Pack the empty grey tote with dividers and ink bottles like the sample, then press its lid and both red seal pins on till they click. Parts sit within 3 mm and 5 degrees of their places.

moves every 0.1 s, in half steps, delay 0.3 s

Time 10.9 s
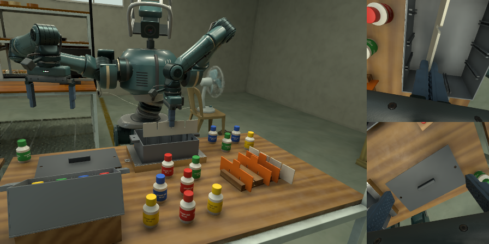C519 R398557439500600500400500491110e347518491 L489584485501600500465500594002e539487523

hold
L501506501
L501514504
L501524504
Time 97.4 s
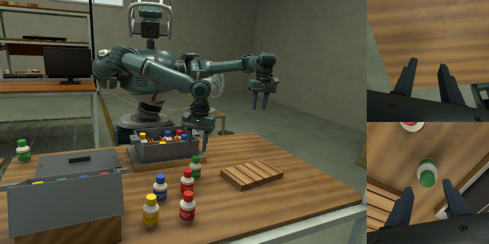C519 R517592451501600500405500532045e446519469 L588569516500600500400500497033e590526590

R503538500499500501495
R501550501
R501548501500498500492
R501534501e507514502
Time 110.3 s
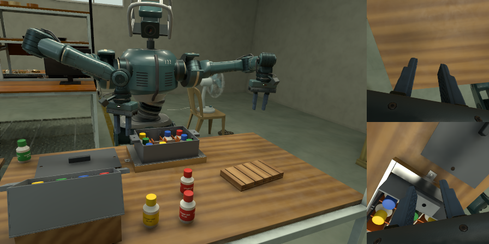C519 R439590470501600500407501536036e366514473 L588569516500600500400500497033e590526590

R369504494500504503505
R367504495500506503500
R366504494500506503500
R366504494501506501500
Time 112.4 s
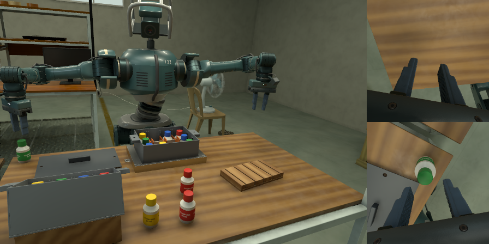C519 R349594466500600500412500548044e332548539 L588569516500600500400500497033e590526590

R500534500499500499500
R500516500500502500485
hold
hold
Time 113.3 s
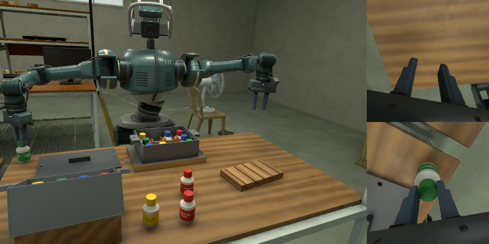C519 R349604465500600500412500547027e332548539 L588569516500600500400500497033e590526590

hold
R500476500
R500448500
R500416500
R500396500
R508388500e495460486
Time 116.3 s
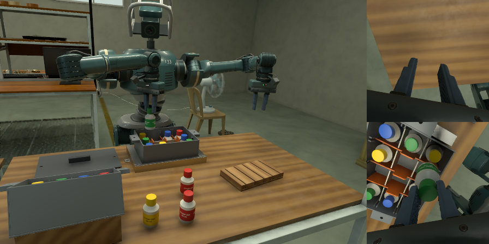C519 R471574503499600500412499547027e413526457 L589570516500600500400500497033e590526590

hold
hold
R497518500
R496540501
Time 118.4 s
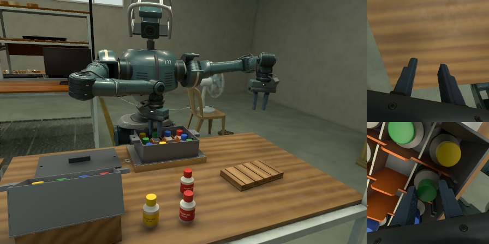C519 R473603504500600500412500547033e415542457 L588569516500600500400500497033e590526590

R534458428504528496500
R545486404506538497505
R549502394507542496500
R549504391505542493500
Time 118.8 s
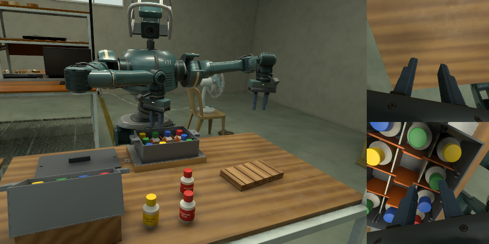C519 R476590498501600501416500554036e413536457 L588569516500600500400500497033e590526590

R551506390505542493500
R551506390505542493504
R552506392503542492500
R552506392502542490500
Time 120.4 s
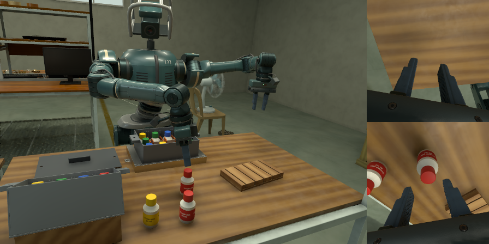C519 R509592426521598501498500600046e431540460 L588569516500600500400500497033e590526590

R507540502500498500494
R504550502
R501550501500500500493
R500534500
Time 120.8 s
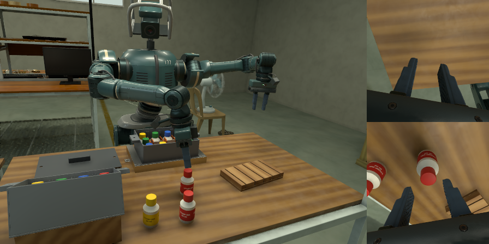C519 R510595426521598500497500600046e431541460 L588569516500600500400500497033e590526590

R500518500500500500484
R500504500
hold
hold
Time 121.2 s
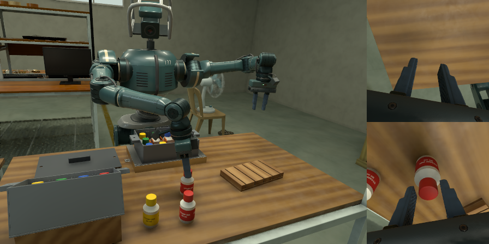C519 R510603426521598500497500600028e432546461 L588569516500600500400500497033e590526590

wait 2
R500478500
R500450500
R501418499
R501400501
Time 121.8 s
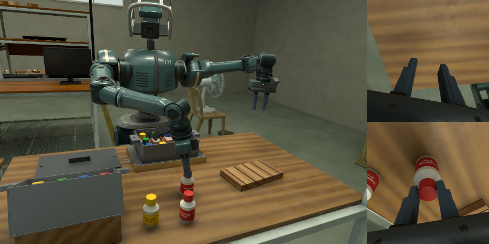C519 R510603426521598500497500600027e432545461 L588569516500600500400500497033e590526590

R498390507
R492396518
R475424550
R460454583e426472484
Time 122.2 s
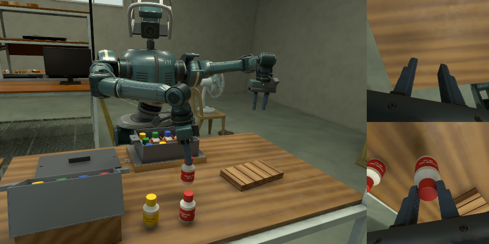C519 R510586426521598500497500600027e431536460 L588569516500600500400500497033e590526590

R448482603e420486484
R445498611
R445508614
R445510614
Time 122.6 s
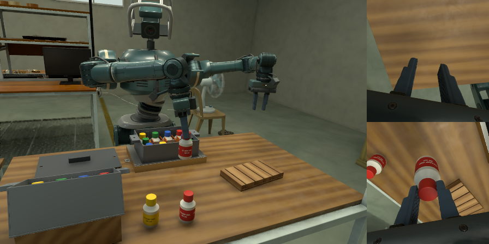C519 R506572436521598500497501600027e423530458 L588569516500600500400500497033e590526590

R446510615
R446508615
R446508613
R449508604
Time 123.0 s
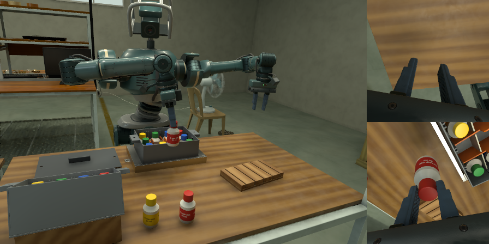C519 R493573463521598500497501600027e406530457 L588570516500600500400500497033e590526590

R460506583500500500500e489488502
R474504560
R488502531
hold
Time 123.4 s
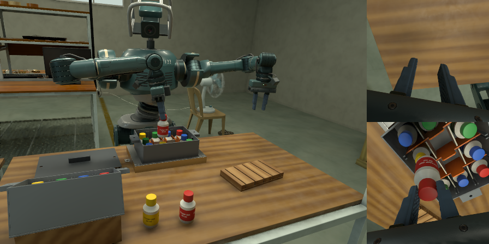C519 R482574485521598500497500600027e401529457 L588569516500600500400500497033e590526590

R500500500
hold
R499502501
R500518503
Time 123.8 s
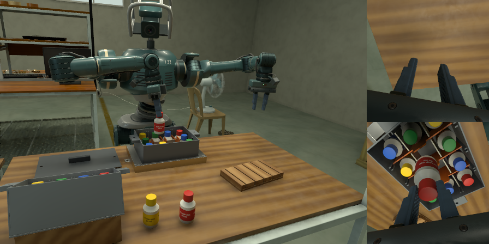C519 R479575491520598500497501600027e401528457 L588569516500600500400500497033e590526590

R501538504
R501560501
R500574500
R499580501
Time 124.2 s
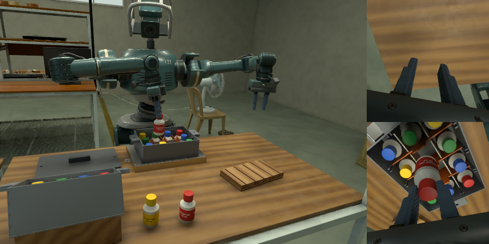C519 R479579491520598500497500600027e401530457 L588569516500600500400500497033e590526590

R499578501
R500566500
R500552500
R500534500
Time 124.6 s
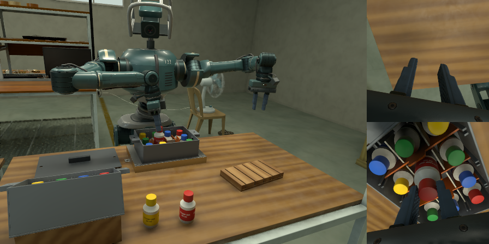C519 R479593491520598500497500600027e401537457 L588569516500600500400500497033e590526590

R500518500500500500510
R500504500500500500506
hold
hold
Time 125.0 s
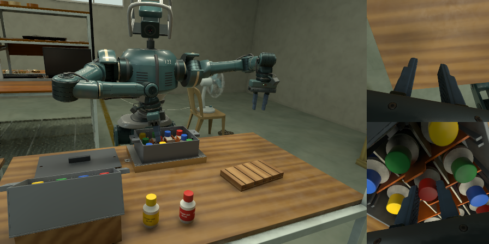C519 R479603491521598500497500600029e401545457 L588569516500600500400500497033e590526590

hold
hold
R500480500
R502456496
R507438478499506499500
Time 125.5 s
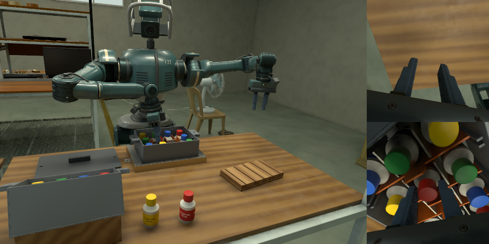C519 R479603491521598500497500600033e401545457 L588569516500600500400500497033e590526590

R514436454500512497503e490458498
R526458422500520494500
R535486397500528492504
R537504384499530490500
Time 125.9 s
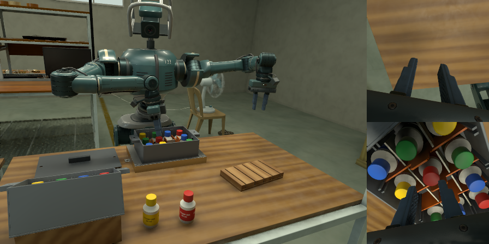C519 R481592487522598499501501600033e400538457 L588570516500600500400500497033e590526590

R537506381499532490500
R537504384497532491500
R538506383497530491503
R538506383495530491500
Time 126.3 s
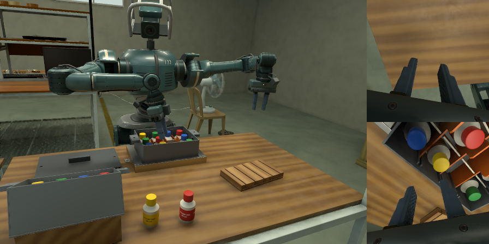C519 R487590467526596495519500598037e398538457 L588569516500600500400500497033e590526590

R537506381495532491500
R538504383493532490500e543502499
R538504383495530491503e550498500
R538504383493530493500
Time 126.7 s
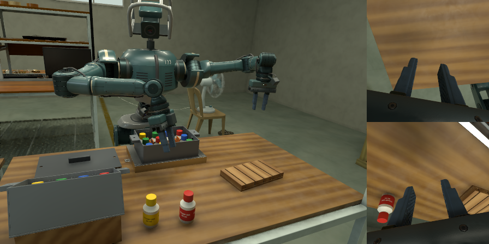C519 R495591442530594487541500591040e402540457 L588569516500600500400500497033e590526590

R537506384493530493500
R535504388492530491500
R532504394493528493503
R529504416495522494500
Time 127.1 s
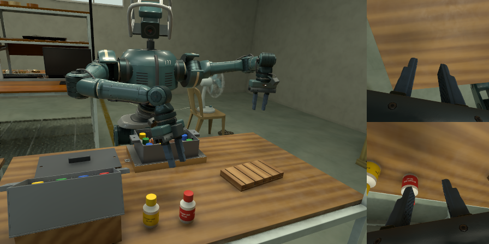C519 R503592417531592477560500580043e413541457 L588570516500600500400500497033e590526590

R521504443494516497500
R511502471
hold
hold
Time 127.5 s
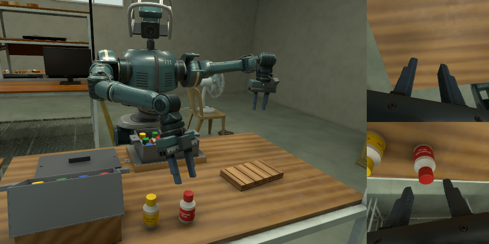C519 R508592397531590468573499568046e430542460 L588569516500600500400500497033e590526590

hold
hold
R504520502
R506540503500500500494
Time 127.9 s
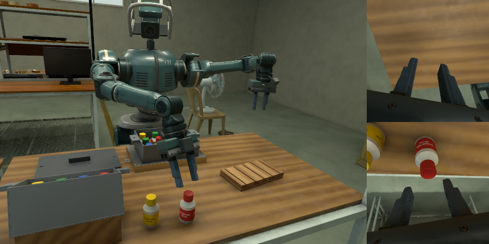C519 R509592394530589466575500566046e435542462 L588569516500600500400500497033e590526590

R506552503
R503548500500500500492
R500534500
R500516500500500500485
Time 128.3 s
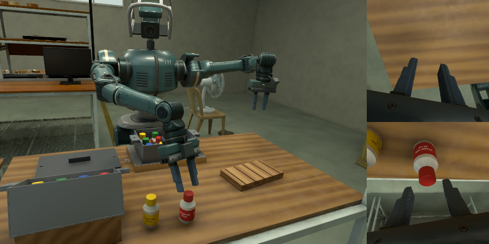C519 R510599395530589466575500566040e437545462 L588569516500600500400500497033e590526590

hold
hold
hold
hold
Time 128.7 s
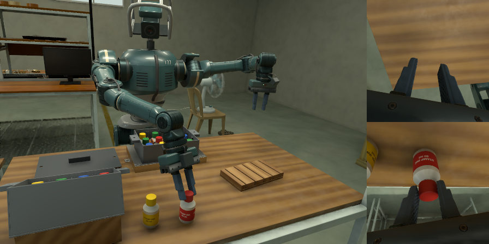C519 R510604395530589466575500566027e438547463 L588569516500600500400500497033e590526590

R500500500500500500494
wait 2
R500476500
R500448500
R500416500
R500398503
R497388508
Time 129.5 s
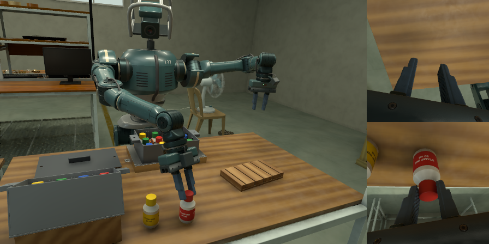C519 R510602395530589466575500566027e437547463 L588570516500600500400500497033e590526590

R496394523
R495426551
R490460577
R486486600
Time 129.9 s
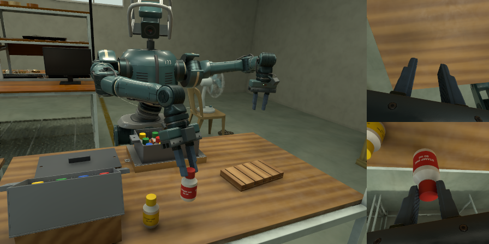C519 R510579396530589466575500566027e433534461 L588570516500600500400500497033e590526590

R483498617501500499500
R482504628
R481506629500500500500
R484508630500500500500
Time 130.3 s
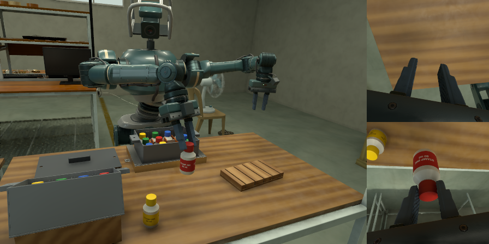C519 R508571410530589466575500566027e423531458 L588569516500600500400500497033e590526590

R484508630
R484508630
R482506631
R484506630501500499500
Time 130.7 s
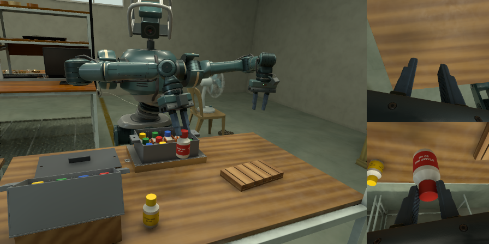C519 R504572437530589465575500566027e413530457 L588569516500600500400500497033e590526590

R485506625e531488504
R487506610e538486506
R490506583
R495504551
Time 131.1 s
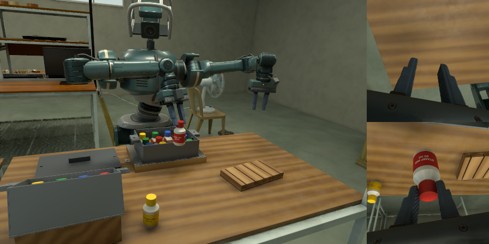C519 R500574467531589466575500566027e415528457 L588569516500600500400500497033e590526590

R498500521
R500500506
hold
hold
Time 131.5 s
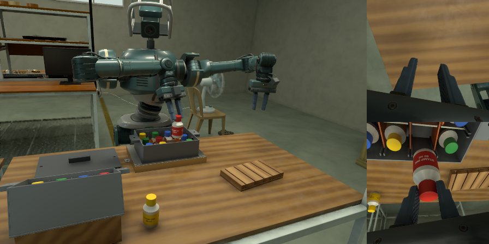C519 R498575483530589466575500566027e420527458 L588570516500600500400500497033e590526590

hold
R499518501
R499540501
R499562501
R499574501
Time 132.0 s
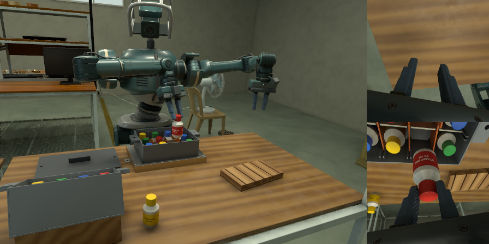C519 R498575483530589466575500566027e420528458 L588569516500600500400500497033e590526590

R499580501
R500578500
R500568500e504532502
R500554500
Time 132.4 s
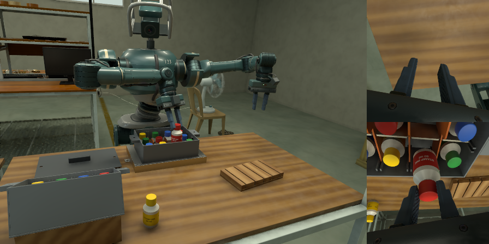C519 R498586483530589466575500566027e420534458 L588569516500600500400500497033e590526590

R500532500
R500516500500500500510
R500506500500500500506
hold
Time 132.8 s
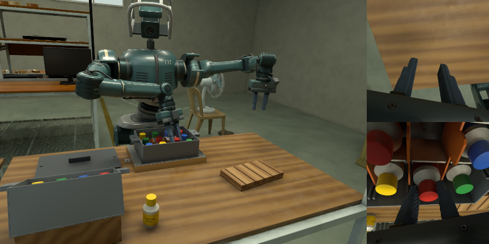C519 R498601483530589466575500566027e421542458 L588570516500600500400500497033e590526590

hold
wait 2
R499474501
R500448497
R498432474500506500500
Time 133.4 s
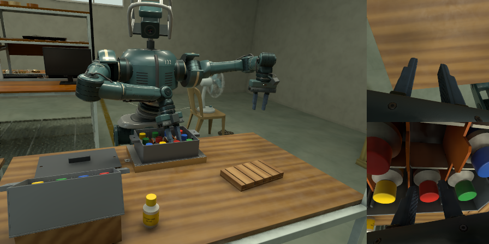C519 R498603483530589466575500566033e421543458 L588569516500600500400500497033e590526590

R492434445500516500503
R486458409500524500500
R485488383500530500503
R482504369500534500500e462494497
